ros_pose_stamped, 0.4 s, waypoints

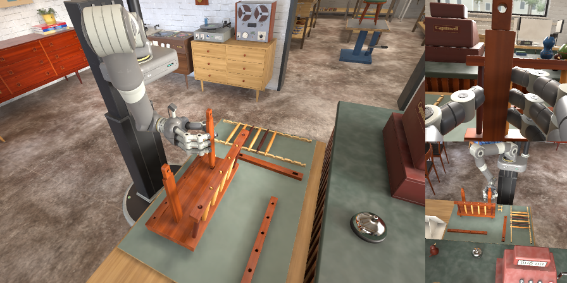R 496 -111 1026, 99 11 0, 11 -99 0, 26, tips 0 -25 175, 30 24 177, 0 24 177, -30 24 178. Base. Camera 856 -586 1500, -45 63 -64, 83 55 -5
pose: {position: {x: 0.4958, y: -0.1108, z: 1.0255}, orientation: {x: -0.707, y: -0.041, z: -0.705, w: 0.038}}
gripper: {position: 0.0262}
thumb: {thumb_x: 0.0000, thumb_y: -0.0254, thumb_z: 0.1748}
index: {index_x: 0.0303, index_y: 0.0243, index_z: 0.1774}
middle: {middle_x: 0.0000, middle_y: 0.0241, middle_z: 0.1774}
ring: {ring_x: -0.0303, ring_y: 0.0238, ring_z: 0.1776}
base: {forward: 0.0000, left: 0.0000, turn_left: 0.000}

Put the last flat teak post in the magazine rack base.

pose: {position: {x: 0.4960, y: -0.1109, z: 1.0072}, orientation: {x: -0.706, y: -0.041, z: -0.706, w: 0.037}}
gripper: {position: 0.0114}
thumb: {thumb_x: 0.0000, thumb_y: -0.0051, thumb_z: 0.1669}
index: {index_x: 0.0303, index_y: 0.0127, index_z: 0.1735}
middle: {middle_x: 0.0000, middle_y: 0.0125, middle_z: 0.1736}
ring: {ring_x: -0.0303, ring_y: 0.0113, ring_z: 0.1737}
base: {forward: -0.0001, left: 0.0000, turn_left: 0.000}
